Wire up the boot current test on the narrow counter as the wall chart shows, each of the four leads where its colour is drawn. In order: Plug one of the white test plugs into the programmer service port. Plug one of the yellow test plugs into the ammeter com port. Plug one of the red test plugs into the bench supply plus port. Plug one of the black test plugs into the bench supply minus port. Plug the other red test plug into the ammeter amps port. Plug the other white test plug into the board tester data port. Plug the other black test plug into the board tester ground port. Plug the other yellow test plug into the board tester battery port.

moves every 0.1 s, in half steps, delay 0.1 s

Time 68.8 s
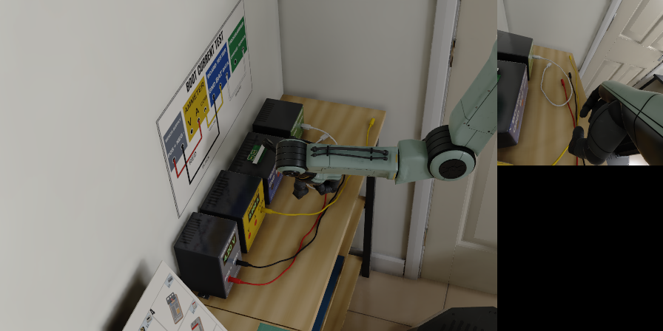C544 R513828556482598511582509556011t523535629i524577631m508552589r486548579e586768521

R537522578500530491500
R537522573500530491500
R535522572499530489500
R536522571498526492500
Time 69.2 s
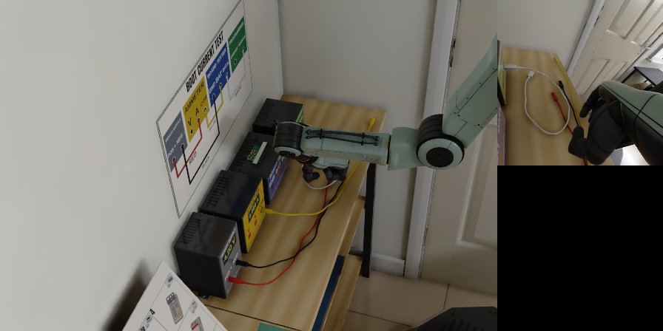C544 R522833574492599513593503535011t523535629i524577631m508552589r486548579e583766528

R535520568500524496500
R531516556501520497500
R523510542500514500500
R513506523
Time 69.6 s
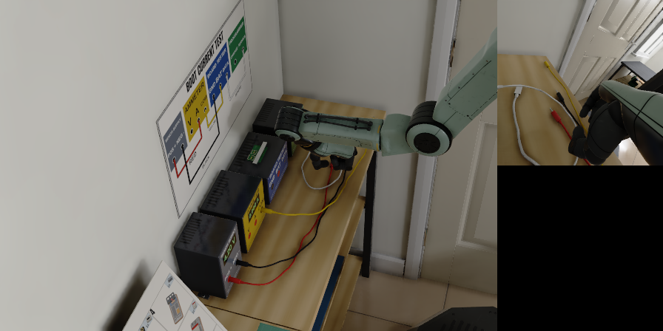C544 R530837587497599513598500519011t523535629i524577631m508552589r486548579e579763536

R503502507502502499500
hold
hold
hold
